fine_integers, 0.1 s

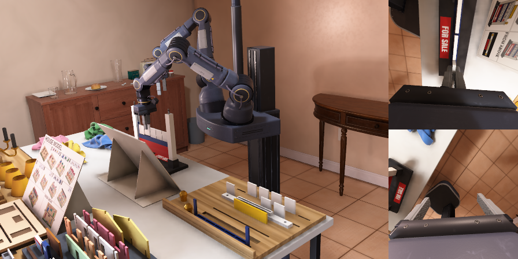R 269 -412 297, 0 0 -100, -52 -85 0, 110. L 452 -101 186, 0 0 -100, 93 36 0, 5. Base. Camera 865 1778 737, -32 -90 -29, -93 35 -7
26936,-41230,29692,-30224,8567,-4,11000,45179,-10068,18650,17747,25897,-68,503,0,0,0

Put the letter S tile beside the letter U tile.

26918,-41244,29692,-30233,8570,-30,11000,45140,-10022,18173,17751,25890,72,3,15,7,3
